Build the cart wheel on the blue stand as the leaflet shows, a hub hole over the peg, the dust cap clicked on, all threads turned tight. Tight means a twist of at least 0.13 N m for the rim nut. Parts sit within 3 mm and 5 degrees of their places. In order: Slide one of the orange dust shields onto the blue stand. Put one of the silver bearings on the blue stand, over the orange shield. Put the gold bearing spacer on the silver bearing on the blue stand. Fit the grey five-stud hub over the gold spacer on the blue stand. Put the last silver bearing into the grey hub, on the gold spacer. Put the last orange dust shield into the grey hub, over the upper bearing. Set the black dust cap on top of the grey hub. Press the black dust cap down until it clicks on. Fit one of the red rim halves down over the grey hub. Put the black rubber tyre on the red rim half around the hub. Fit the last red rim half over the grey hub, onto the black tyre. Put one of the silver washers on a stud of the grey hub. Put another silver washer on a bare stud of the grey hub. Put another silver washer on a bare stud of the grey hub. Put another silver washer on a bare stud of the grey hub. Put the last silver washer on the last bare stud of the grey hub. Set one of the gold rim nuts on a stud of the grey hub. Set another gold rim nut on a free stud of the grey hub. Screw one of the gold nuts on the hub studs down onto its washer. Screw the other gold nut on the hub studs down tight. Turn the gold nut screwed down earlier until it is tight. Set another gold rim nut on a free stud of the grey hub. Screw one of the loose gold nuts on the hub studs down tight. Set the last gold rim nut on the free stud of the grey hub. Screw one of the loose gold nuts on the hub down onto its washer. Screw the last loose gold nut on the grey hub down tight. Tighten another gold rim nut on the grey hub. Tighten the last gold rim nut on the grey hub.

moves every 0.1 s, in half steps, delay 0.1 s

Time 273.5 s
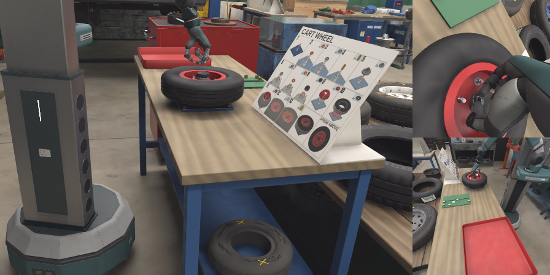C523 R488581618473592471589535530007t518531607i518561608m507544565e413463631

R498528496m500499502
Rm500500502
R500500500
hold
R502502501
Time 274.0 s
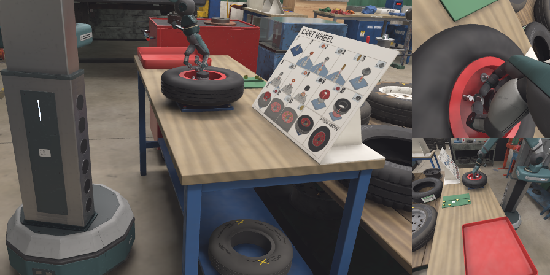C523 R488585617473592471589535530007t518531607i518561608m507544567e415465630

R500512500
R501524498
R501528498
R503524500
R500518500
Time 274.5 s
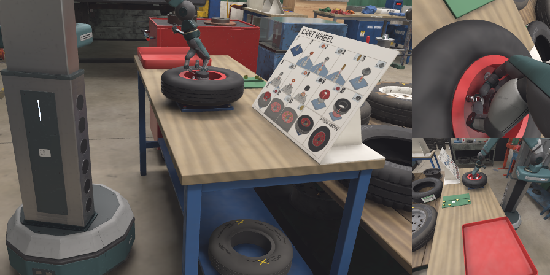C523 R489590617473592471589535530007t518531607i518561608m507544567e418467630

R500516500
R500510500
R500504500
R501502498
R501502496
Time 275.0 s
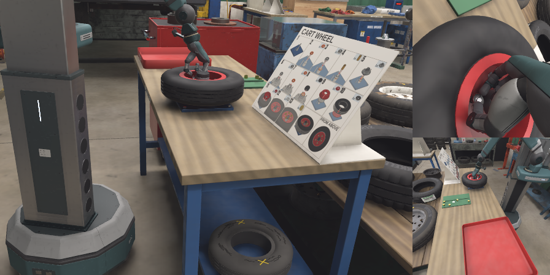C523 R489592617473592471589535530007t518531607i518561608m507544567e419469630

hold
hold
Rt499501499m500500501
R500500500500502500500
hold
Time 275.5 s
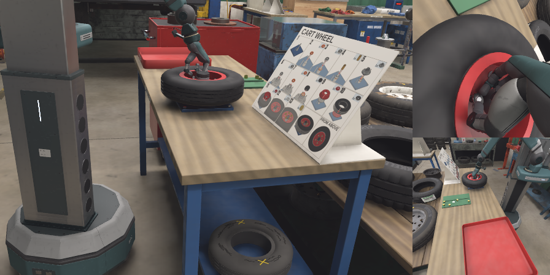C523 R489592617473592471589535530006t517531606i518560608m507544568e419469630

hold
R500500500500500500500i500497499m500500499
Rt500501500i500499500m500500499
Rt500499500i500501500m500499500
Rt500496501i500503500m500500501
Rt500494501i500505500
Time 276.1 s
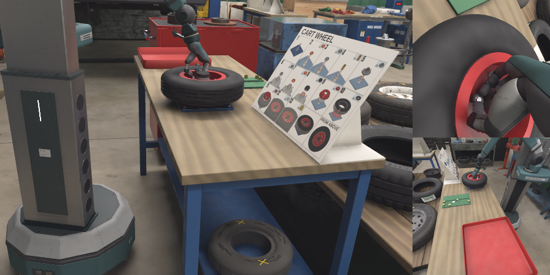C523 R489592617473592471589535530007t517531607i518561608m507543568e419469630

Rt500497500
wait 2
Ri500501499m500500499
hold
R500498500i499502500
R500482500
R501466498
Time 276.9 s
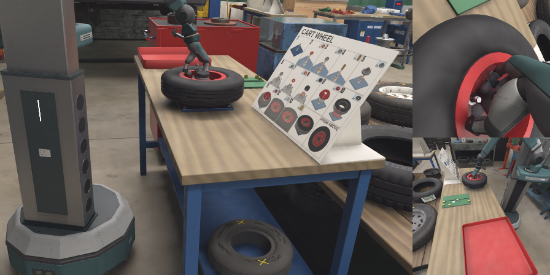C523 R489592617473592471589535530013t517527607i518565607m506544568e419469630

R501460498i500501500m500500501
R500466500
R500478500m500500504
Rm500500505
hold
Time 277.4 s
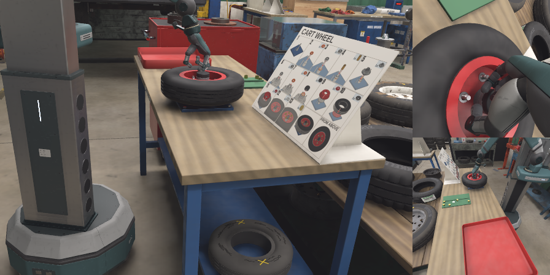C523 R489584617473592471589535530014t517527607i517567608m506544570e415465630

Rm500500503
Rt499497500i499503500
R500496500501506496500
R498490499504514493500t500497500
R498486499504520488500
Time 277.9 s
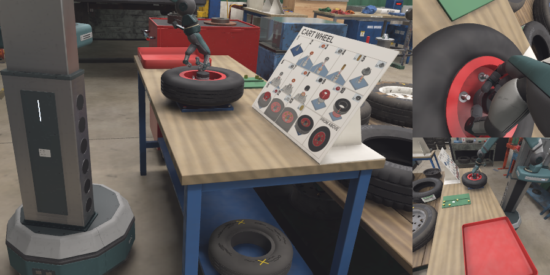C523 R489584617474593473590533527017t517525607i517570608m506544574e414464630

R498488499506520487500
R498488499506520487500
R498486499507522485500
R497486497507522485500
R497486497507522485500
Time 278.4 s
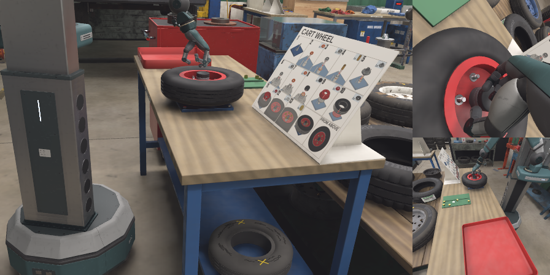C523 R489580617481597482597521511018t517524607i517570608m506544574e410460630

R497486497509520486500
R500486497509520486500
R498486499509520486500
R498488499509520486500
R498486499510520485500
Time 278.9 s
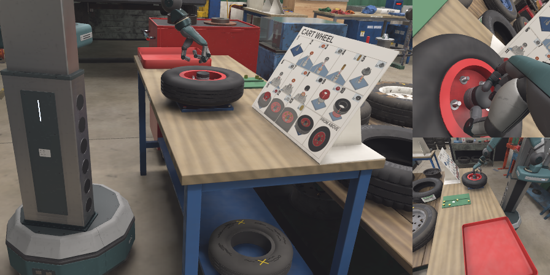C523 R489577617491599492599509494018t517524607i517570608m506544574e406457630

R497488497510518485500
R497490497507516488500
R498492499508512491500
R498496499
R500498500501502498500
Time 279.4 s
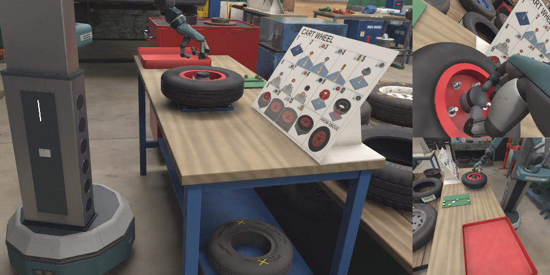C523 R489574617501600500598499480018t517524607i517570608m506544574e403455630

hold
hold
B503500497
B513500487
B527499472
R500500503 B540498457
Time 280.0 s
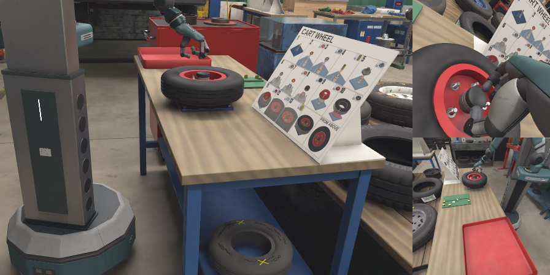C523 R489574616501600500597499477018t517524607i517570608m506544574e404455633

B551498447
R500500497 B560497440
B564496434
B565496431
B562496436
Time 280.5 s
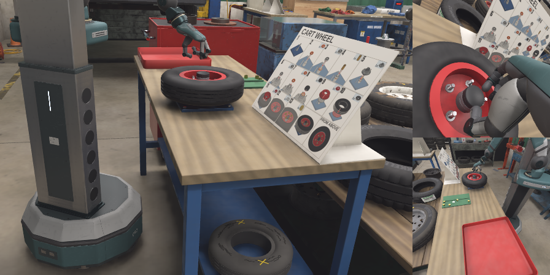C523 R490574616501600499591499458018t517524607i517570608m506544574e409455647

B557497442
B548497451
B536498464
R500500497 B522499478
hold
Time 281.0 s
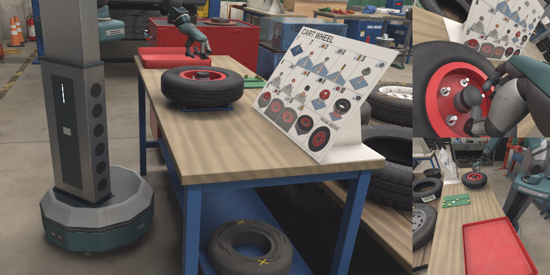C523 R492574616501600499582499442018t517524607i517570608m506544574e419455663

R500500500
hold
hold
hold
R514494521500494500500 B500500500
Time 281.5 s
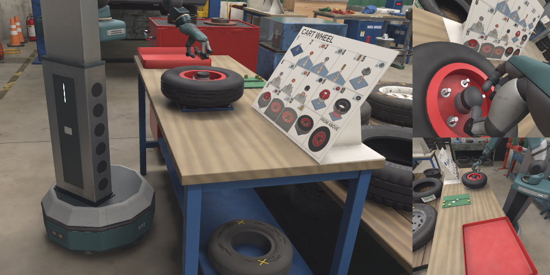C523 R492574617501600499582499442018t517524607i517570608m506544574e419455663

R529490547500488500500
R547492575500482500500
R557498588500478500500
R564506596500476500500
R564512599500476500500
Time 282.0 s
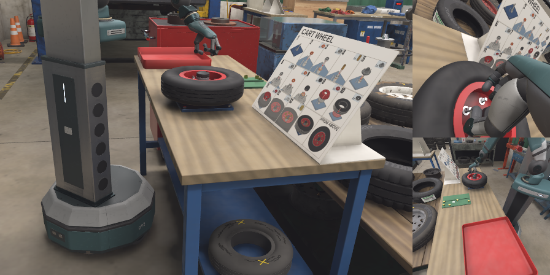C523 R504573634501600499590499456018t517524607i517570608m506544574e424455670

R562520602501478498500
R563524600501478498500
R563530600501478498500
R564532599500478500500
R560536598500480500500
